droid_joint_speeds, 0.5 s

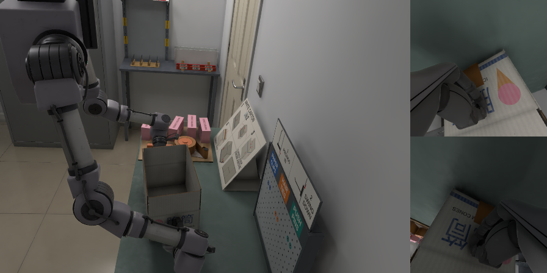R joints 5 20 61 84 -93 75, 347 -214 941, 5 98 22, -17 22 -96, 0, tips 14 37 123, 20 47 123, 5 47 124, -11 51 121, -29 52 109. L joints 1 8 71 74 -89 82, 350 98 942, 4 -97 23, 16 23 96, 0, tips 13 -38 124, 20 -47 124, 5 -48 124, -11 -51 122, -29 -52 109. Torso joints 694. Base. Camera 181 -982 1803, 25 81 -53, 97 -24 8

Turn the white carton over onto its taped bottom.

[0.00, 0.00, 0.00, 0.00, 0.00, 0.00, 0.70, -0.002, -0.030, 0.004, 0.005, 0.039, 0.000, 0.000, 0.037, 0.001, -0.002, 0.029, 0.000, -0.004, 0.023, 0.001, -0.07, 0.14, 0.18, 0.14, -0.03, 0.06, 0.57, 0.001, 0.044, 0.004, 0.006, -0.054, 0.000, 0.000, -0.048, 0.002, -0.002, -0.036, 0.000, -0.010, -0.042, 0.001, 0.000, 0.000, 0.000, 0.000]
